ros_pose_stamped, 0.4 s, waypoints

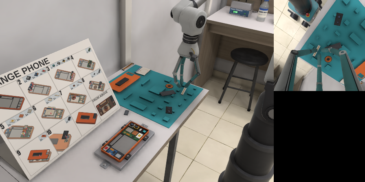R 356 -196 51, 1 1 -100, 100 10 1, 17, tips 0 -15 200, 13 8 199, -13 7 200. Base. Camera 50 680 626, 43 -70 -56, -84 -54 3
pose: {position: {x: 0.3555, y: -0.1964, z: 0.0507}, orientation: {x: 0.672, y: 0.741, z: 0.004, w: 0.000}}
gripper: {position: 0.0168}
thumb: {thumb_x: 0.0000, thumb_y: -0.0147, thumb_z: 0.1996}
index: {index_x: 0.0130, index_y: 0.0076, index_z: 0.1995}
middle: {middle_x: -0.0127, middle_y: 0.0073, middle_z: 0.1995}
base: {forward: 0.0000, left: 0.0000, turn_left: 0.000}

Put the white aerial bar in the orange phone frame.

pose: {position: {x: 0.3548, y: -0.2123, z: 0.0474}, orientation: {x: 0.657, y: 0.754, z: 0.002, w: 0.002}}
gripper: {position: 0.0169}
thumb: {thumb_x: 0.0000, thumb_y: -0.0145, thumb_z: 0.1996}
index: {index_x: 0.0131, index_y: 0.0077, index_z: 0.1994}
middle: {middle_x: -0.0127, middle_y: 0.0074, middle_z: 0.1995}
base: {forward: 0.0001, left: -0.0001, turn_left: 0.000}
